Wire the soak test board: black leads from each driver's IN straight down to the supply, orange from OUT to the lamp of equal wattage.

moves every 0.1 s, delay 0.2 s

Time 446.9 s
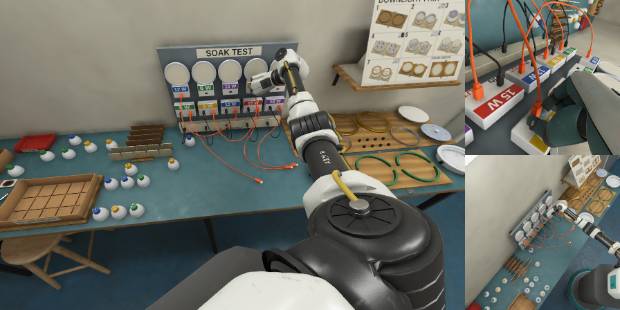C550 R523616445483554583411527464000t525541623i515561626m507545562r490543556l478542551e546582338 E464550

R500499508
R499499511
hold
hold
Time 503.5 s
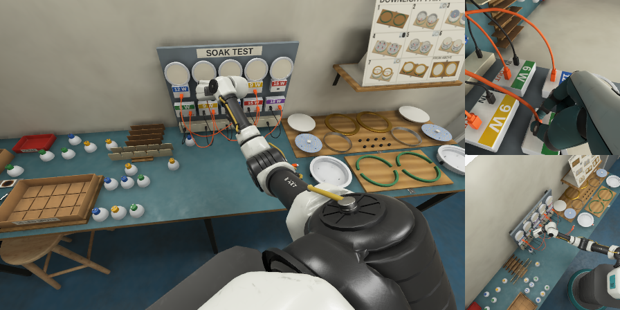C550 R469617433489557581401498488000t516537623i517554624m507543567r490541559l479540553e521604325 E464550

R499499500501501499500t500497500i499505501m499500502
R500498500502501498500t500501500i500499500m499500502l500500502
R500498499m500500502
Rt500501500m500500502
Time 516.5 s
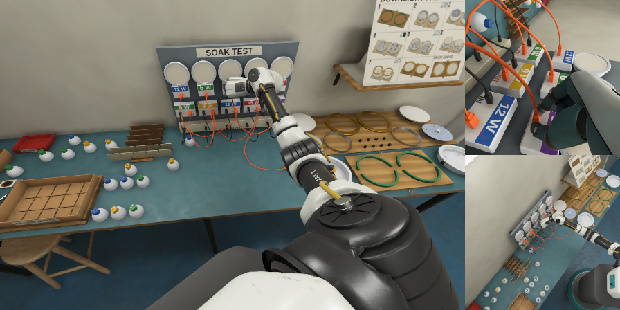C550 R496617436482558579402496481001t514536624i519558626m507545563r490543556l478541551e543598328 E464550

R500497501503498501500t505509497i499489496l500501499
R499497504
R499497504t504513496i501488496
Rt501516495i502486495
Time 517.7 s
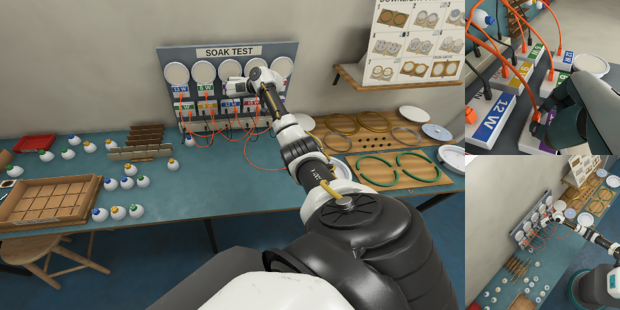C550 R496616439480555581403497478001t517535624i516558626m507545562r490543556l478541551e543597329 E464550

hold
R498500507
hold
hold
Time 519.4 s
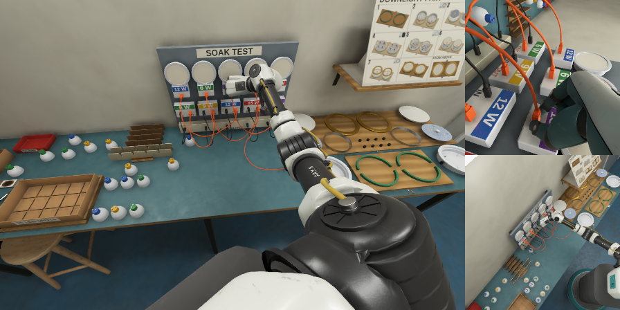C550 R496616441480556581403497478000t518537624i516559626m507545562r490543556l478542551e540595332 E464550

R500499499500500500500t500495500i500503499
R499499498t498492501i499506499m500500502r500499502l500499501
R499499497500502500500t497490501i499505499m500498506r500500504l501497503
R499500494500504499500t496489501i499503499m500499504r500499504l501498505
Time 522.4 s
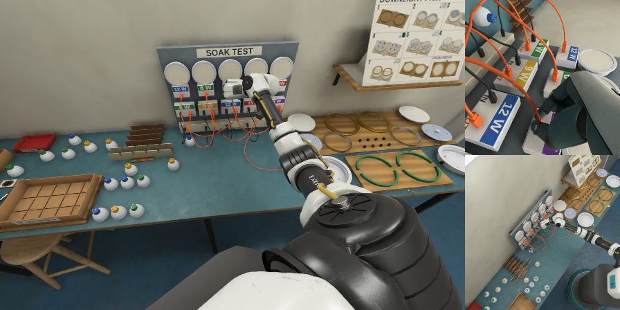C550 R496618437490557581401499488000t516538623i517553625m507544565r490541557l478541552e543602327 E464550

hold
hold
R501498508501501500500t502528487i505473486r499501500
R500498505t501520492i503482491m500500502r500500501l501499501
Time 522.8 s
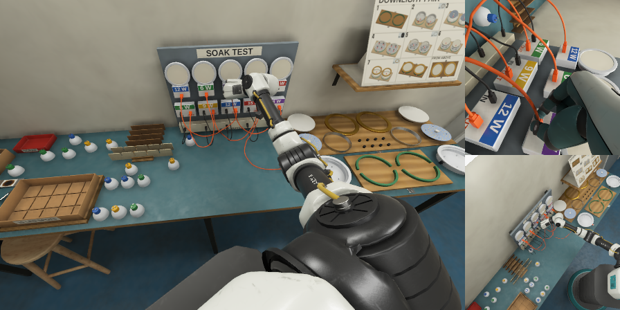C550 R496618437490557581401500488000t516537624i517553624m507545563r490542556l478542551e542602328 E464550

R500498502t499503498i500499498m500500504r500499506l500499502
R500499500500500500500t499491501i498512501m500498508l501498507
R499498499t498489501i497514501m500499508
R499497498t498488502i497515502r500500502
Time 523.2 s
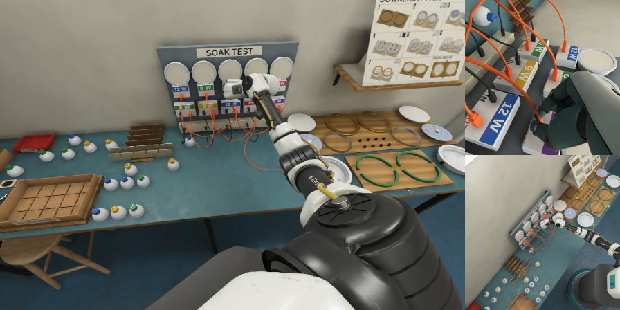C550 R496618436490557582401500489000t517537623i517554624m507544566r490541560l478541553e543602326 E464550

R498495495t499495501r500500502l500499502
R499493492t500499500i500501500m500500502r500500502
R501491488r500500502l500500501
R502489485r500500502
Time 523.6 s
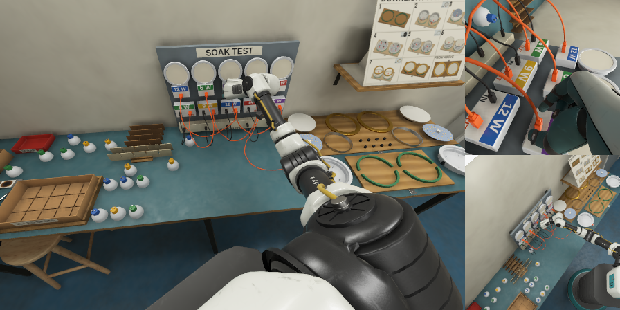C550 R496617434490557581401499488016t515526625i514569626m507544573r490541564l479539559e544603324 E464550

R502485482500501499500i500499500
R502483479499503499500i500499500
R503484473498507498500
R505487468498512498500
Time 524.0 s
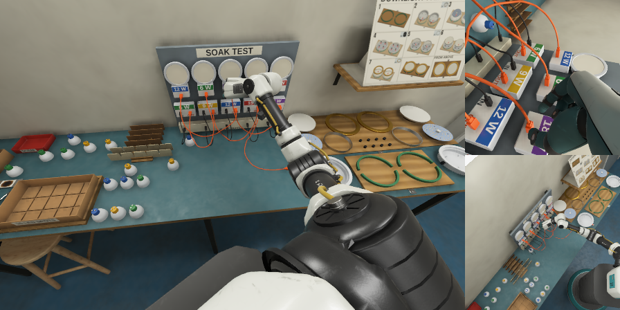C550 R497612428492557581401500490014t515527624i515568625m507543574r490541566l479539559e548604322 E464550

R506494468499516499500
R507501472499518499500
R507506476498518499500
R507508479499519499500
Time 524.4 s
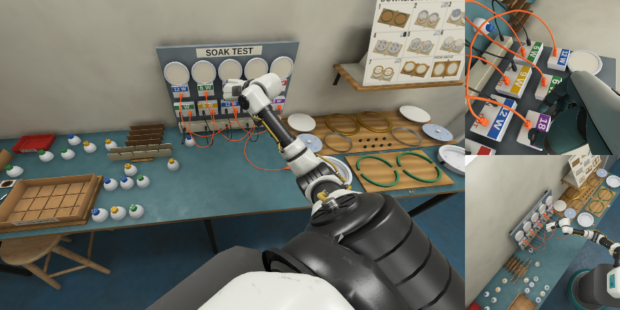C550 R500609416508559580400502508014t515527624i515567625m507543574r490541566l479539559e555609315 E464550

R508511481500519500500
R508513481500519500500
R508514482499519500500
R508515482499519500500
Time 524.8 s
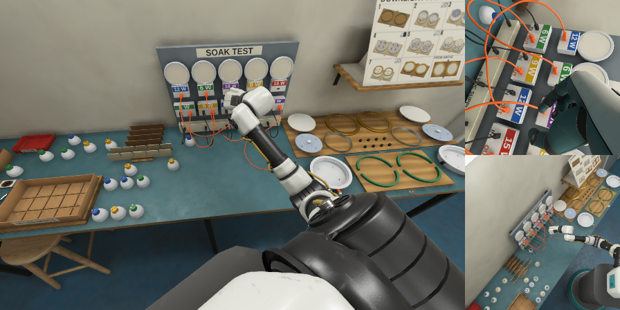C550 R504614408529561574406502535014t515527624i515567625m507543574r490541566l479539559e551617307 E464550

R508516483500519499500
R508517484500519499500
R508518484500519499500
R507518484500519499500
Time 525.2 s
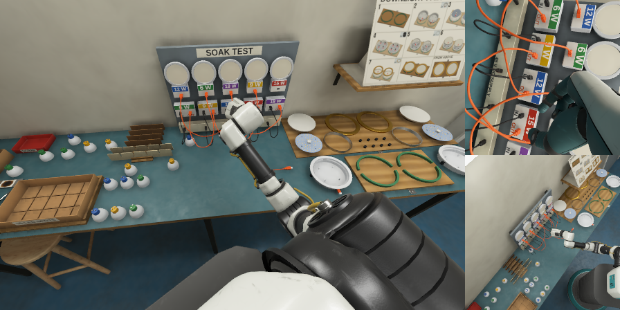C550 R509621400548561563419503559014t515527624i515567625m507543574r490541566l479539559e542625298 E464550

R507518485500519499500
R507519485500519499500
R507520485500519499500
R506520485500519499500
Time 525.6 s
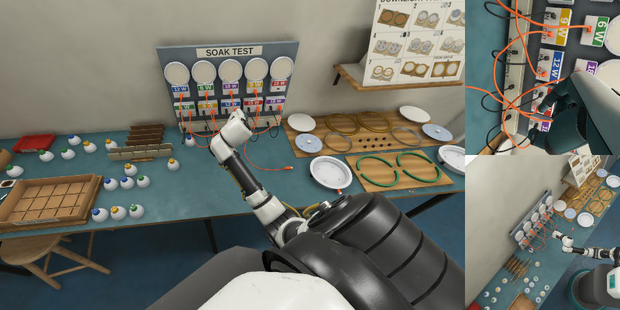C550 R513629393564561547439503579014t515527624i515567625m507543574r490541566l479539559e533629291 E464550

R506520485500519499500
R506520485500519499500
R506521485500519499500
R505521486501519499500
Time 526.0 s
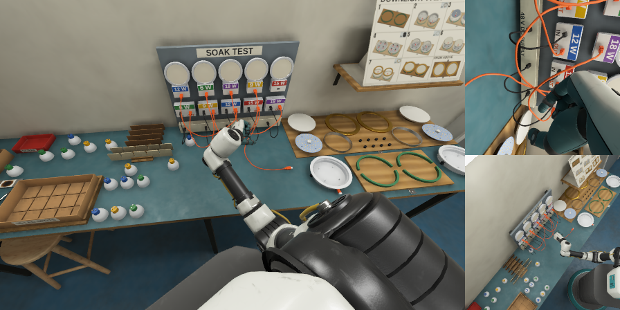C550 R516639387575561527463504593014t515527624i515567625m507543574r490541566l479539559e526630286 E464550

R505521486501518498500
R505521485501518498500
R506521485501518498500
R506522485501519498500
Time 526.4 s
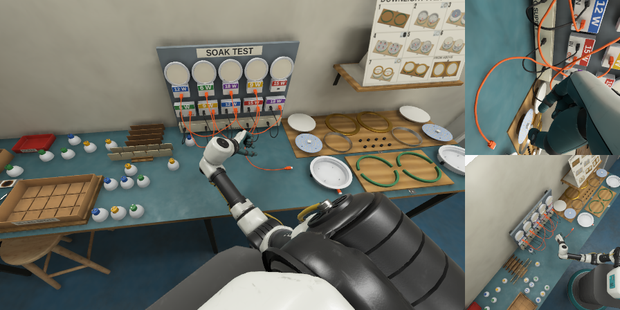C550 R519648380581559507489503599014t515527624i515567625m507543574r490541566l479539559e521630285 E464550

R506520485502518498500
R505518486502516498500
R504515488501513499500
R503511491501510499500
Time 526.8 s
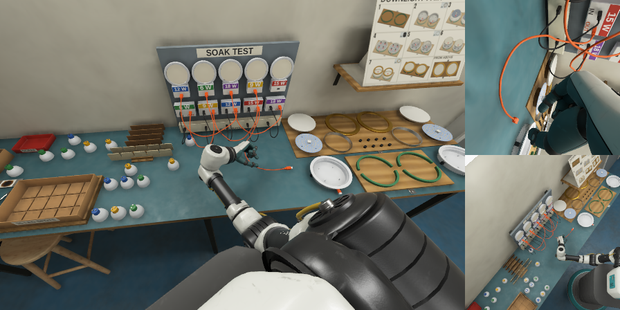C550 R522658373581557486516501599014t515527624i515567625m507543574r490541566l479539559e518629287 E464550

R501505495
R500501498500502500500
R500498499
hold
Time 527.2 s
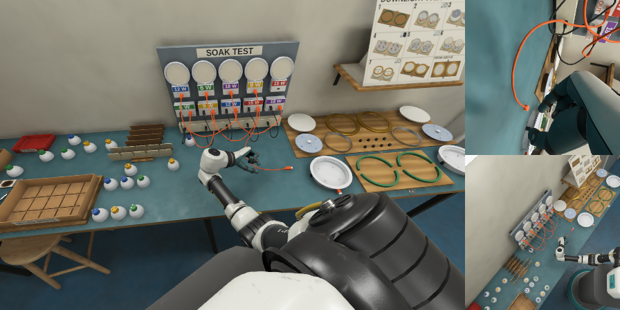C550 R523662370580556477528499596014t515527624i515567625m507543574r490541566l479539559e516629288 E464550

hold
B498498502
B495493504
B490488508
B486483511
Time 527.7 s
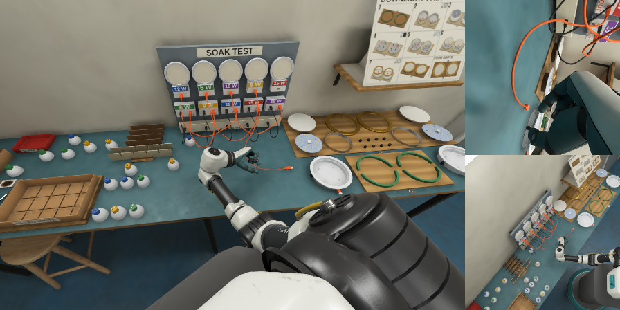C550 R523662370580556477528500596014t515527624i515567625m507543574r490541566l479539559e516628288 E464550

B483478514
B481474516
B478471519
B476468521
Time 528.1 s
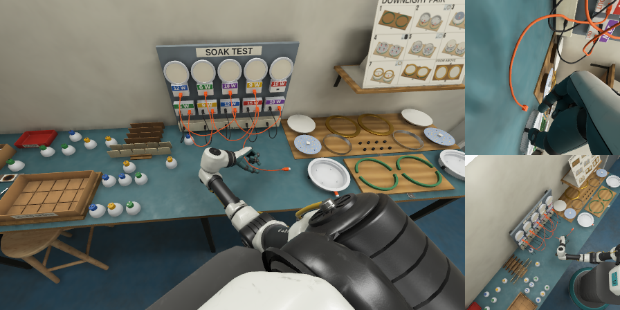C550 R524662370580556477528500596014t515527624i515567625m507543574r490541566l479539559e517629289 E464550

B474466522
B472464523
B471463524
B472462524
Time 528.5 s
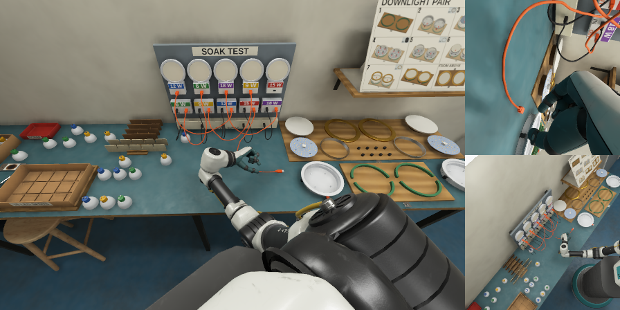C550 R523662370580556477528500596014t515527624i515567625m507543574r490541566l479539559e516628289 E464550

B472463524
B472463524
B473465522
B476468520
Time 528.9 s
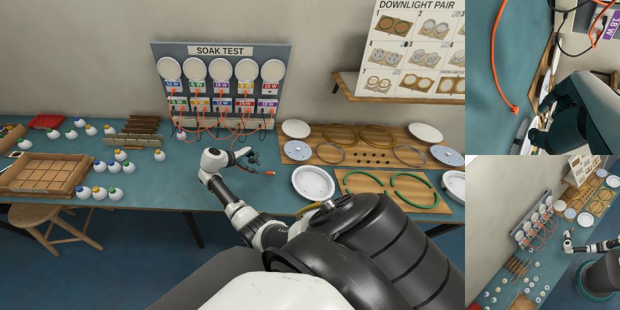C550 R523662370579556477528500596014t515527624i515567625m507543574r490541566l479539559e515629289 E464550

B478470519
B480474517
B483478514
B486483511
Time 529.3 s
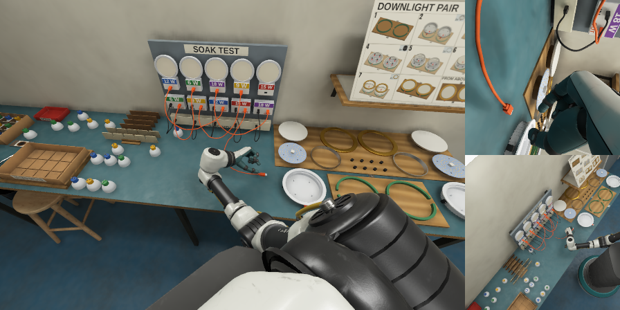C550 R522662370579556477528500596014t515527624i515567625m507543574r490541566l479539559e515628289 E464550

B490487509
B494492505
hold
hold
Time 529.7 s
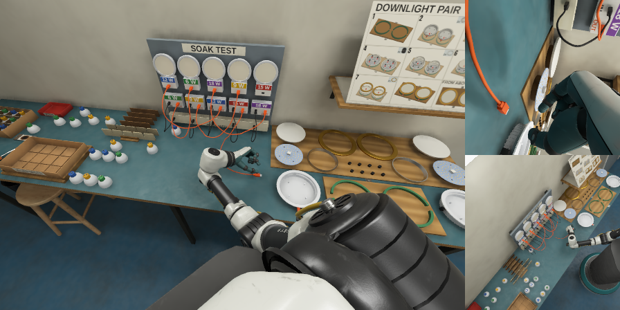C550 R522662370579556477528500596014t515527624i515567625m507543574r490541566l479539559e514629288 E464550

hold
hold
hold
hold
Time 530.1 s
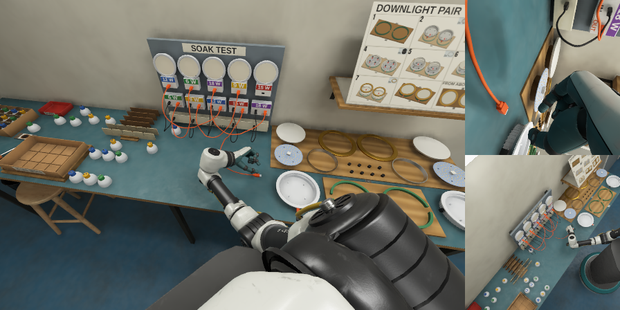C550 R523662370580556477528500596014t515527624i515567625m507543574r490541566l479539559e516629288 E464550

hold
hold
hold
R498498500
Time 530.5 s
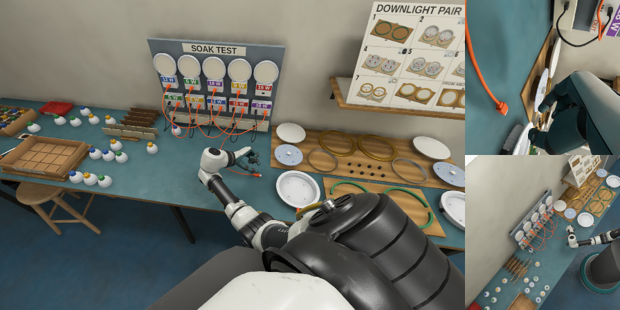C550 R523662370579556477528500596014t515527624i515567625m507543574r490541566l479539559e516628289 E464550

R497498501
hold
R499498499
hold
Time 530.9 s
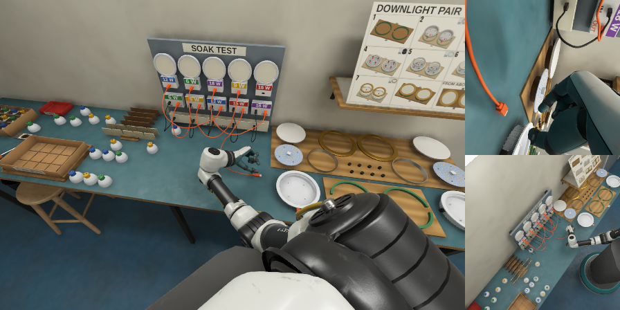C550 R522662370580556477528500596014t515527624i515567625m507543574r490541566l479539559e515628289 E464550

hold
R500509499500501500500
R499520499
R499528499500501500500
R499528499500501500500
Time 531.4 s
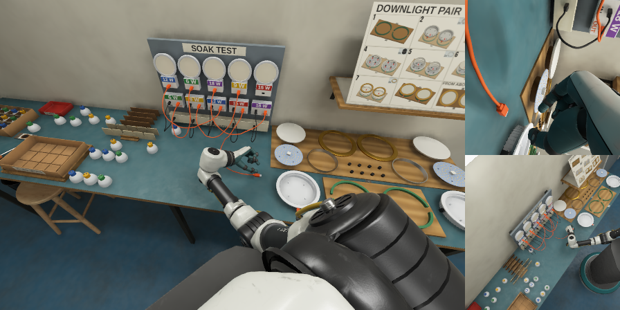C550 R522663371579556476529500596014t515527624i515567625m507543574r490541566l479539559e515628289 E464550

R500523498500501500500
R500515498
R500507499
hold
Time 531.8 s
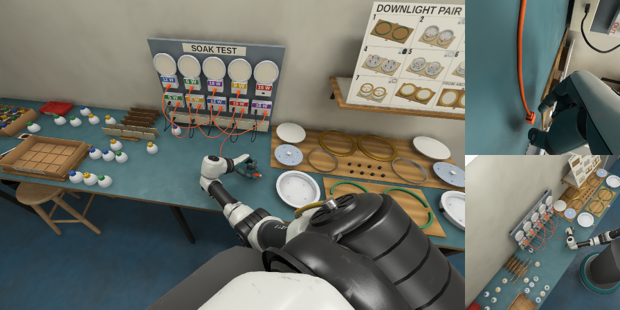C550 R522675370579556475530500595014t515527624i515567625m507543574r490541566l479539559e513627291 E464550

hold
Rt501505500i500495500
Ri501495500
Rt501506500i501494500
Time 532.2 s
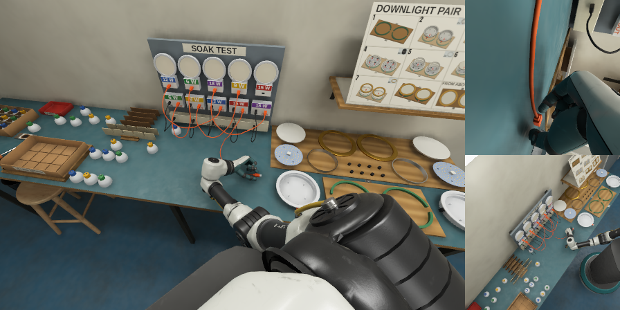C550 R522677371579556475530500595014t514526624i515567625m507543574r490541566l479539559e512627292 E464550

Rt501505500i501493500
Rt501505500i501492500
Rt501505500i501491499
R500501497t501505500i502489499
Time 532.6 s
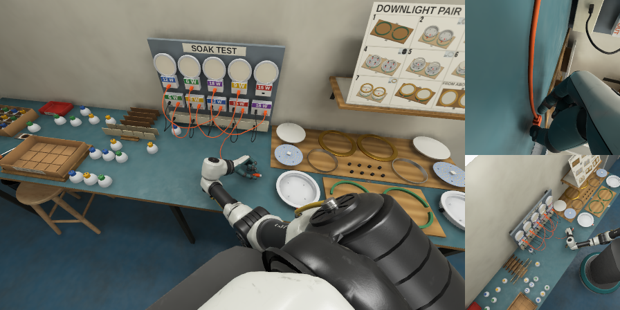C550 R522677371579556475530499595007t514532625i515565626m507543574r490541566l479539559e513627292 E464550

hold
Rt501506497i502488496m500500499
Rt502513495i503482493m500500497r500500497l500500497
R500499497t502518493i504478491l501500497
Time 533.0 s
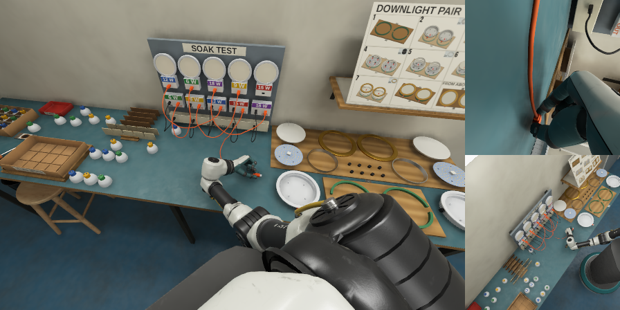C550 R522677371579556475530499595002t515535625i515561628m507543574r490541566l479539559e513627292 E464550

R500489498t502517494m500500497r500500497
R500477501499498500500m500500497r500500497l501501498
R500466507500493500500t501511497i503485495m500500497l501500498
R501461510499487501500t501507498i502489497m500500497r500500497l500500498
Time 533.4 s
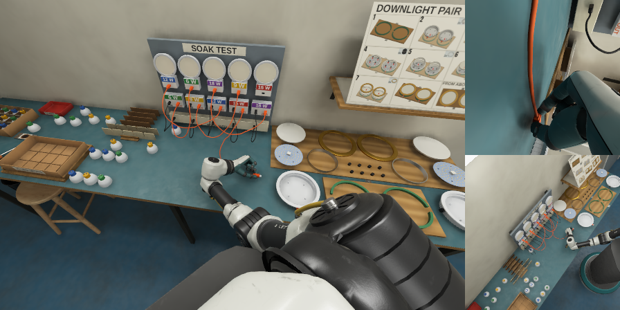C550 R522675370579556475530500595000t515536624i515559626m507544571r490541563l479539557e513627291 E464550

R502462512499484501500t501508498m500500497r500500497l500500498
R502466513499482501500m500500497l500500498
R501469514499481501500m500500497r500501498l500501498
R502471514499481502500
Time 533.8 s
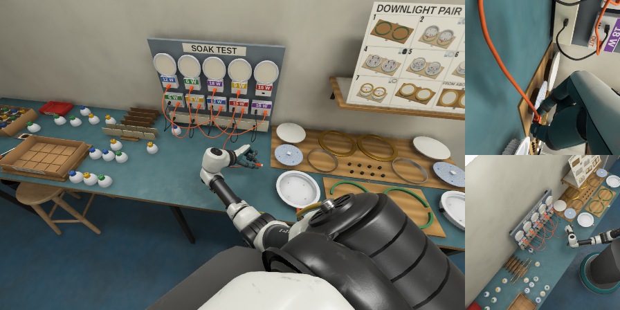C550 R523661375581557487514501599001t515535624i516559627m507544567r490541559l479540554e518629288 E464550

R502473514499482502500
R502474514499481501500t501512496i501488496m500501498r499501499l500501499
R501476515499481501500t501510497i501490497
R502477515500481501500i502489497r499501499
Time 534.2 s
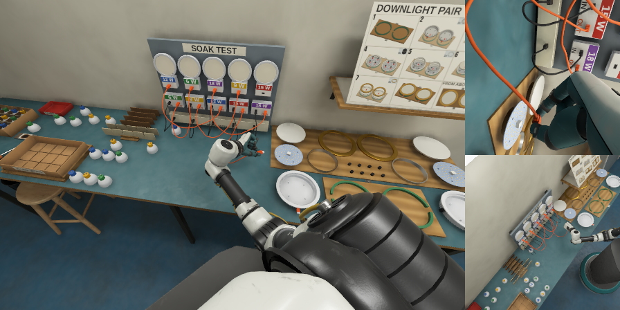C550 R524649382581559509487503599002t515535625i516559627m507544565r491541558l479541552e525631286 E464550

R502477516500482501500t501512496i502487495r500501499
R502478516500481501500t502514496i503485495
R502478517500481501500t502515495i503484494
R502479517500481500500t502517494i503482493
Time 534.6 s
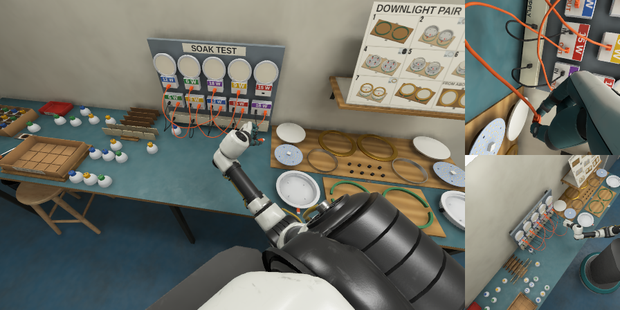C550 R524640390574560530460504592002t515535624i516559627m507545563r490542557l478541551e535630288 E464550

R501480518499481500500t502518493i502480492
R501481518499481500500
R501481519500482500500i503481493
R502482520500482500500t502517494
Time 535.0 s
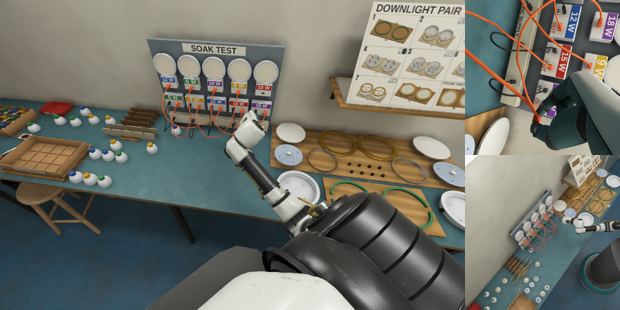C550 R524632399563560549436504577001t515535624i516559626m507545563r490543556l478541551e547626294 E464550

R502483520499481501500
R502484521499481501500
R503485521500481501500
R504486522500481501500
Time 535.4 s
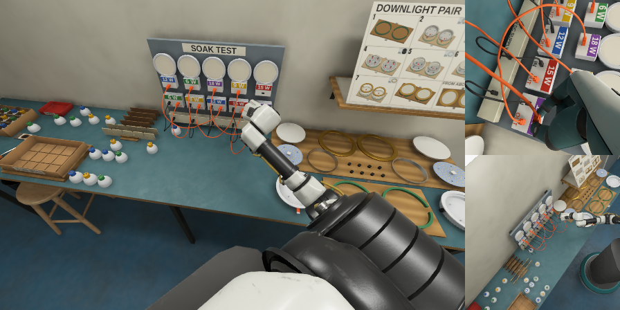C550 R525625408548561563418505557001t515535624i515559626m507545563r490543556l478541551e562617301 E464550

R505488522501481501500
R506489523502482501500
R508490523502484502500
R509492522503487503500
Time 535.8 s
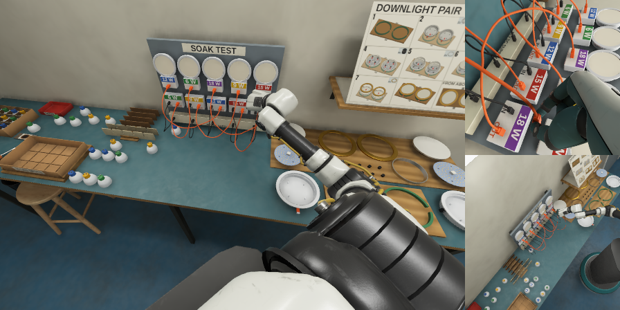C550 R526620418528561574406504532001t515535624i515559626m507545563r490543556l478541551e573604308 E464550

R508494519503491502500t502516495i503482494
R506496514502495502500t501510497i502488496
R502498507501497501500t501509498i501490497
Ri502490497
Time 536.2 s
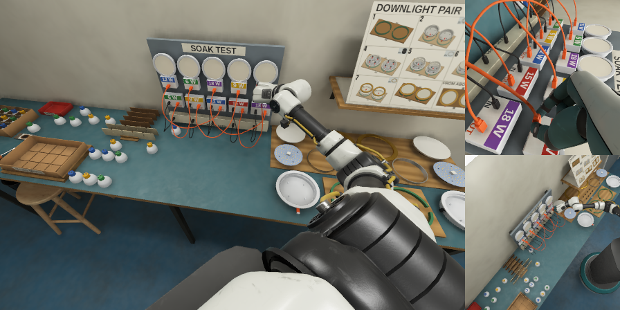C550 R529617428512558580401501514001t515536624i515559626m507545563r490543556l478541551e576596313 E464550

hold
R499498498
hold
hold
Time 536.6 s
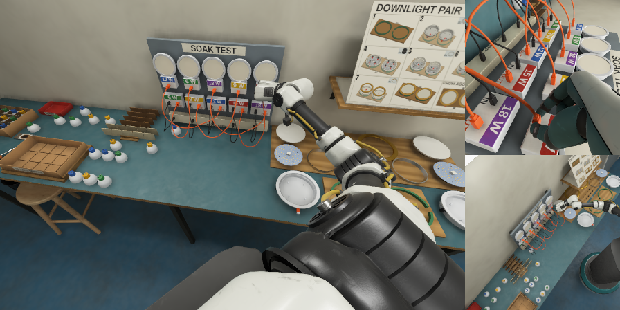C550 R530617430509558581401500511002t515535625i516559627m507545563r490543556l478541551e575595315 E464550

hold
R499498500500503502500t502510497m500500501
R499497501500506503500t502511496i501489496
R498497502500508503500m499500500
R498498502500507503500m500500499
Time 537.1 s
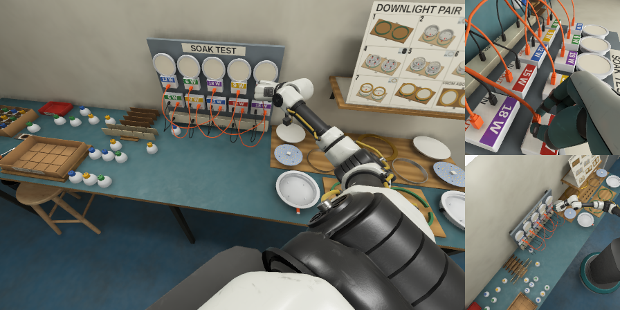C550 R530617430510558581401499513002t515535625i516559627m507545563r490543556l478541551e575595315 E464550

R499498502499505502500
R500498503500502501500
R501498504
R501499504
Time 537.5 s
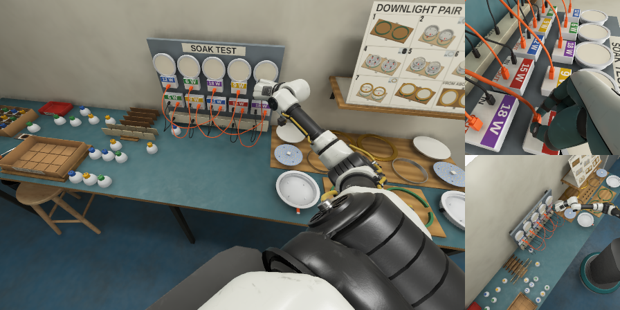C550 R530617432515559579403495522002t516535624i516559626m507545563r490543556l478541551e572598315 E464550

Ri502488496
Rt500514496i502486496
Rt501516495i503484495
Rt501518494i503482494
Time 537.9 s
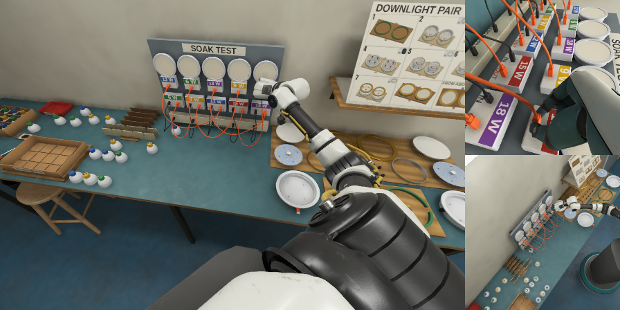C550 R530616433515559579403494522002t516535624i516559626m507545563r490543556l478541551e570599316 E464550

Rt501519493i503480492
Rt501521492i503478491
hold
Rt501520492
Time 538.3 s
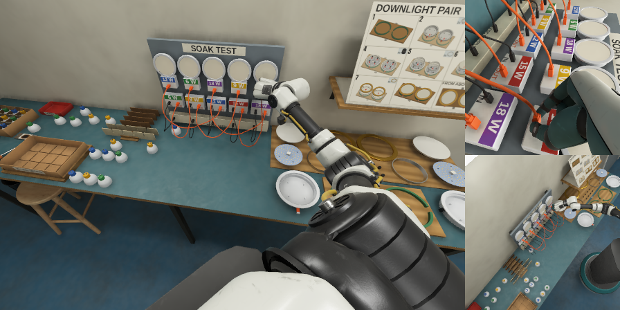C550 R530616433515559579403494522001t516536624i516559626m507545563r490543556l478541551e571599316 E464550

hold
R499499499
R499498496
R500498496500498500500
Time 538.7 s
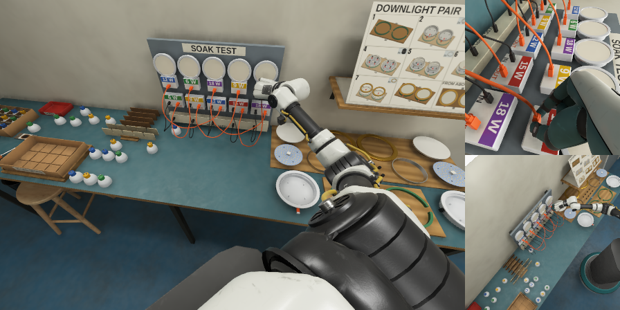C550 R530616433515559579403494522001t516536624i516559626m507545563r490543556l478541551e571599316 E464550

R500498498500496500500t501514495i503484494
R501498502t500509498i501489497
R500498504t500510497
Rt500512496i501488496
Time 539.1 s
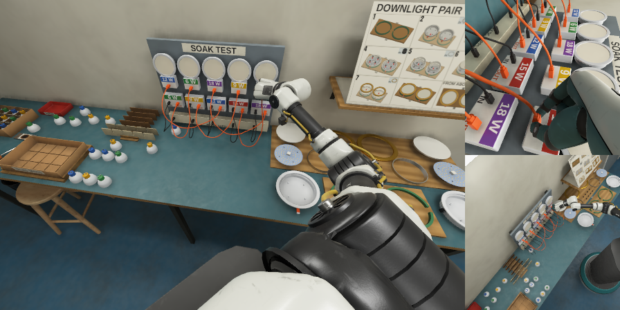C550 R530617432513559580402494520001t515535624i516559626m507545563r490543556l478541551e572597315 E464550

R500499503t501514495i503486495
Rt501516495i503484494
Rt501517494i503482493
Rt500519493i502480492
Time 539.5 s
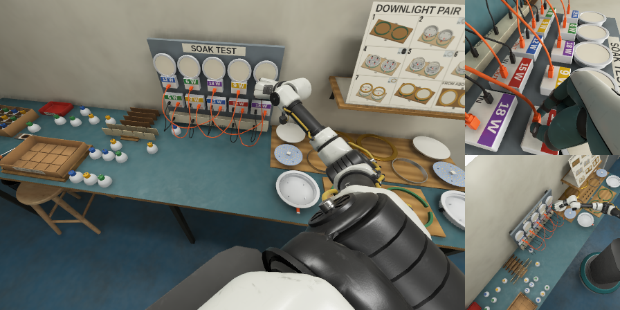C550 R530616434512559580402494519001t516535624i516559626m507545563r490543556l478541551e571597317 E464550

Rt501524491i504476490
R501499503500500499500t501526489i505474488
R502499505500500498500
R502499506i505473488
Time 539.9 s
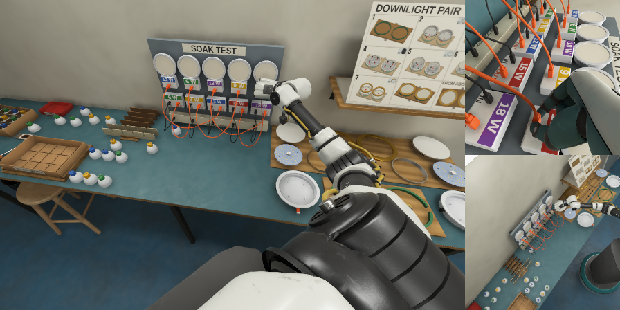C550 R530616434512559580402494519001t516536624i516558626m507545563r490543556l478541551e571597317 E464550

R502499507
hold
hold
hold
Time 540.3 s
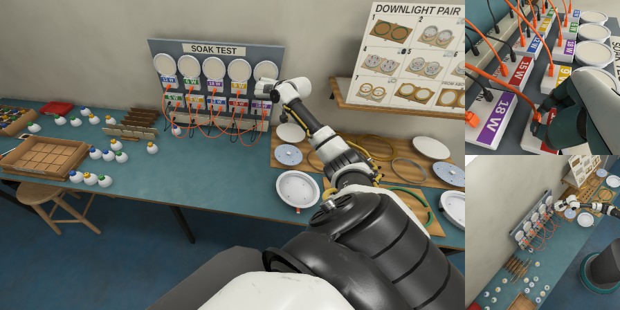C550 R531616435513559580402496519000t516536624i516559626m507545563r490543556l478541551e570597318 E464550

hold
hold
hold
hold
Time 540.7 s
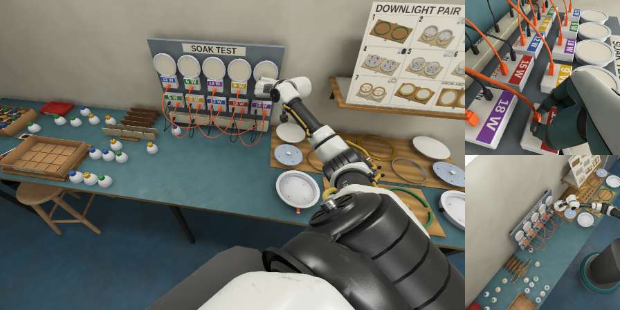C550 R531616436512559580402496519000t516536624i516559626m507545563r490543556l478541551e569597318 E464550

hold
hold
R502499505t502531485i505467483
R502499506t503532484i506466482
R502499506
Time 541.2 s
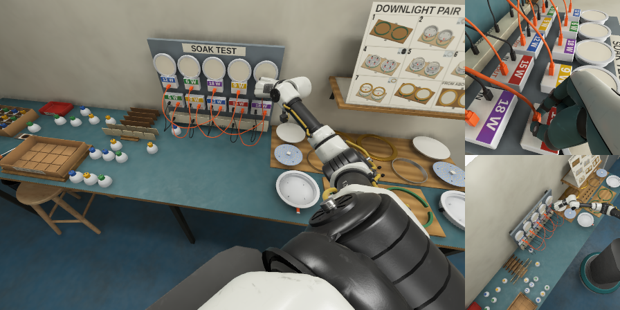C550 R531616436512559580402496519000t516536624i516559626m507545563r490543556l478541551e569597318 E464550

hold
hold
R501499504t501517494i503481493
R501499502t500499500i500499500
